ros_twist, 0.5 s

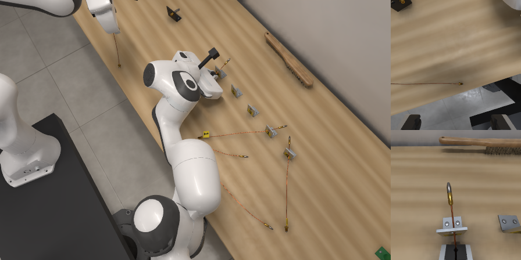R 729 197 39, 76 -3 -65, -3 -100 1, 2. L 533 468 211, 7 -6 -100, -33 -94 3, 80. Camera 402 -320 954, 16 37 -91, 83 -55 -8

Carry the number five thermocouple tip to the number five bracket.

right_twist: {linear: {x: 0.001, y: 0.000, z: 0.001}, angular: {x: 0.01, y: 0.00, z: 0.00}}
right_gripper: {position: 0.022}
left_twist: {linear: {x: 0.000, y: 0.000, z: 0.000}, angular: {x: 0.00, y: 0.00, z: 0.00}}
left_gripper: {position: 0.080}
